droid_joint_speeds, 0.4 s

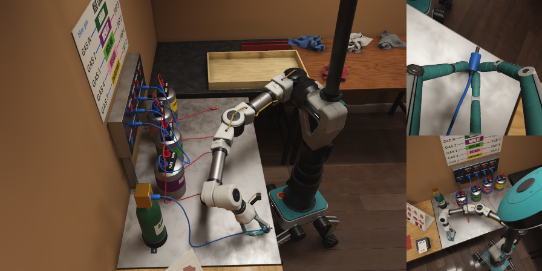R joints 93 -14 -99 46 -58 88 165, 444 294 35, -49 17 -85, 31 95 1, 11, tips 0 -16 199, 10 7 198, -5 6 196. Torso joints 239. Base. Camera 848 792 1181, -22 -68 -70, -94 33 -2

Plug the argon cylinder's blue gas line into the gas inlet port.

[0.44, 0.24, 0.22, 0.45, -0.16, 0.17, -0.79, 1.00, 0.000, 0.001, 0.001, 0.010, 0.006, 0.005, -0.012, 0.006, 0.006, 0.000, 0.000, 0.000, 0.000]
